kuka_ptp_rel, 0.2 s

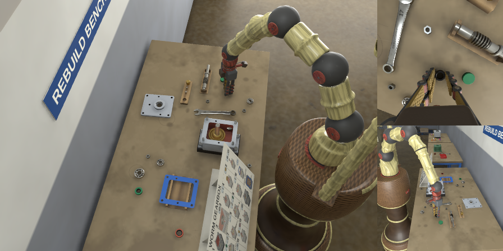R joints 19 37 30 83 0 30 -72, 601 -197 21, 0 0 -100, 80 -60 0, 28. Torso joints 325. Base. Camera 112 830 1465, 32 -43 -85, -84 -55 -4

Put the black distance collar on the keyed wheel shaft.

PTP_REL {A1 -0.56, A2 -4.29, A3 -0.45, A4 2.73, A5 0.20, A6 1.82, A7 -0.28}
GRIP(0.5)
